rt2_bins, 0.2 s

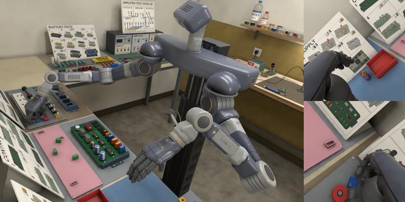R 569 -457 6, 0 0 -100, 94 34 0, 16, tips 17 25 106, 17 69 108, 6 43 74, -10 40 66, -21 39 60. L 440 235 192, 19 -4 -98, -96 20 -20, 96, tips 15 12 123, 21 -106 124, 4 -106 125, -13 -107 122, -28 -104 102. Base. Camera 832 599 741, -62 -62 -48, -75 64 14

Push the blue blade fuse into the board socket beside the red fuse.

0 132 129 128 128 128 128 212 128 127 128 128 128 128 128 128 128 128 128 128 128 128 128 128 128 128 128 128 128 0 128 128 128 128 128 128 128 128 128 128 128 128 128 128 128 128 128 128
